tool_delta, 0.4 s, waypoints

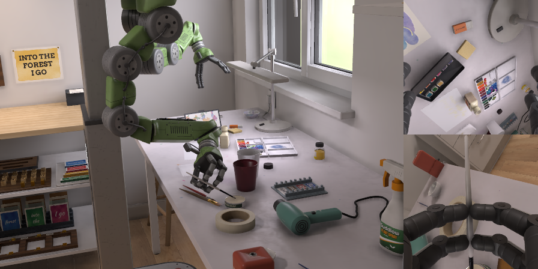R -8 569 1442, -2 40 -92, -64 70 32, 0, tips 19 -9 130, 18 7 130, -18 8 131, -18 -10 130. L 35 411 2392, 40 87 -31, 84 -48 -25, 126, tips 18 74 147, 18 -74 147, -18 -74 147, -18 74 147. Base. Camera 649, -1 27 96, 100 5 0

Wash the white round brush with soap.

R504503502t500518486i500471475m501471474r500529476 L500500500 B500500500
